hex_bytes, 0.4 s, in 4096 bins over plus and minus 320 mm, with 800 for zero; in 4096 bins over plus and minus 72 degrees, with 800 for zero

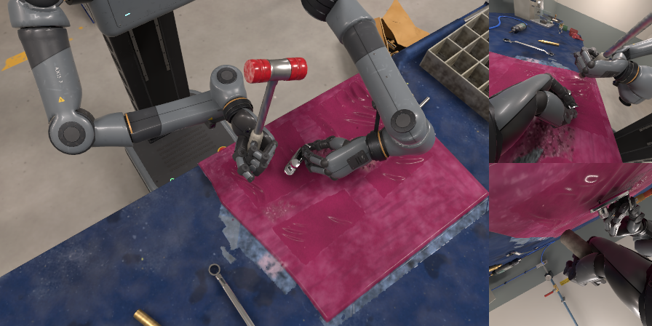R 2 755 352, -21 -23 -95, 89 36 -29, 0, tips 27 58 110, 25 42 66, 6 41 65, -13 36 60. L 143 823 447, -59 60 55, 62 -10 78, 0, tips 17 -39 122, 24 -53 124, 6 -52 123, -14 -43 56. Camera 862, 0 89 45, 100 0 0

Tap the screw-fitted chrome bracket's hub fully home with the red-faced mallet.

8027FD804801800800FFF80080080080080080080080080080080080081981881C8067537E9FFF800800800800800800800800800800800800
